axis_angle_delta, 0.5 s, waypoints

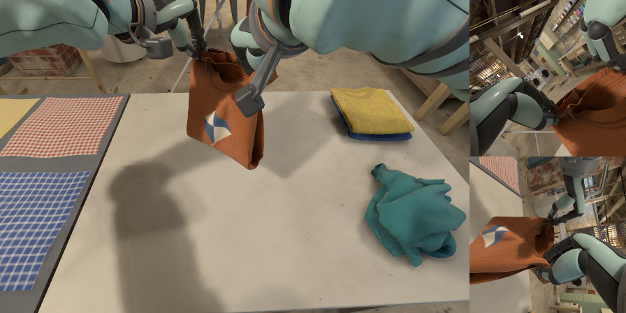R 511 -60 269, 35 -32 -88, 83 54 13, 2, tips 14 33 104, 18 48 105, 4 46 105. L 598 34 269, 35 -32 -88, -79 41 -47, 0, tips 11 -28 105, 19 -40 105, 1 -42 106. Base. Head -3 35. Camera 219 -4 442, 63 -4 -78, -5 -100 1

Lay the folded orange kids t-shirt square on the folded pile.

right position: 1.9 -0.7 0.9; rotation: 0.09 -0.11 0.99 12.5; gripper: 0.0; thumb: 0.0 1.7 -0.7; index: -0.1 -1.1 -0.4; middle: 0.0 -0.6 -0.3
left position: -0.6 1.0 1.0; rotation: 0.02 -0.04 1.00 13.6; gripper: 0.0; thumb: 0.5 -2.3 -0.9; index: -0.2 1.3 -0.6; middle: 0.3 0.9 -0.5
